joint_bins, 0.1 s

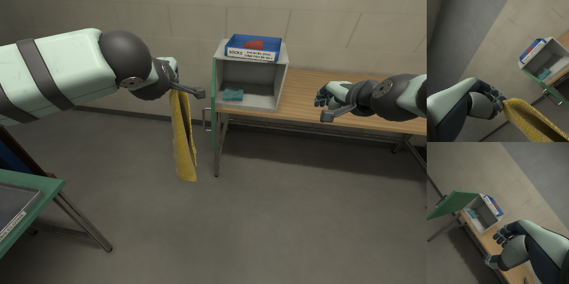R joints 170 34 18 114 29 3 -25, 559 -266 479, 36 -1 -93, 93 0 36, 33, tips 12 16 104, 17 62 105, 3 62 105, -11 63 102. L joints 135 23 70 95 65 23 -18, 622 108 512, 50 2 -86, -86 -5 -50, 0, tips 10 -42 101, 19 -46 105, 1 -47 106, -11 -40 103. Torso joints 828. Base. Head 0 43. Camera 138 5 766, 73 0 -69, 0 -100 0

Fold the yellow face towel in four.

127 127 129 128 128 128 129 105 128 128 128 128 128 128 128 128 128 128 128 128 128 128 128 127 127 128 127 0 128 128 128 128 128 128 128 128 128 128 128 128 128 132 118 127 128 128
